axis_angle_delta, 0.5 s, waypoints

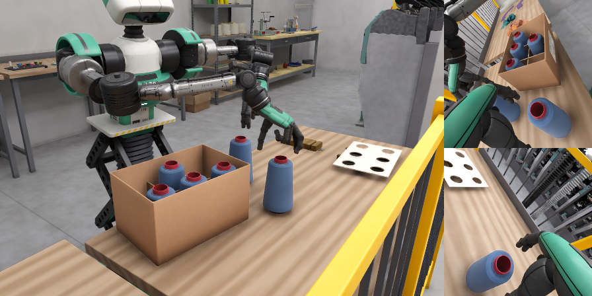R 587 123 212, -1 -1 -100, 78 63 -1, 90, tips 15 -6 124, 24 99 125, 7 99 126, -10 40 66, -22 39 59. L 390 215 232, 0 0 -100, -49 87 0, 90, tips 15 6 124, 24 -99 126, 6 -99 125, -10 -40 66, -21 -39 60. Base. Camera 1183 -674 597, -67 64 -37, 69 72 0

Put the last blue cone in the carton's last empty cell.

right position: 0.0 1.6 0.0; rotation: 0.52 -0.85 -0.13 0.4; gripper: 9.0; thumb: 0.0 0.0 0.0; middle: 0.0 0.0 0.0; ring: 0.0 0.0 -0.1; little: 0.1 0.0 -0.1
left position: -0.7 1.6 0.0; rotation: -0.21 0.69 -0.70 0.7; gripper: 9.0; thumb: 0.0 0.0 0.0; index: 0.0 0.0 0.0; middle: 0.0 0.0 0.0; ring: 0.0 0.0 0.0; little: -0.1 0.0 0.0
base: 0.0 0.0 0.0
